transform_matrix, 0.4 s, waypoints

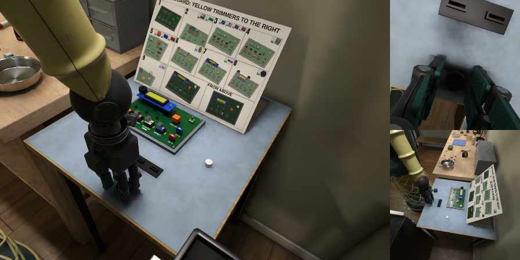R 571 -276 31, 0 0 -100, 30 -95 0, 37. Base. Camera 474 -584 494, 50 52 -70, 77 -63 9
matrix: 0.953 0.304 0.003 0.571 0.304 -0.953 0.005 -0.276 0.004 -0.004 -1.000 0.031; gripper: 0.037
base: 0.000 0.000 0.000

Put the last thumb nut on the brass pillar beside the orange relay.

matrix: 0.953 0.304 0.004 0.571 0.304 -0.953 0.005 -0.275 0.005 -0.003 -1.000 0.029; gripper: 0.011
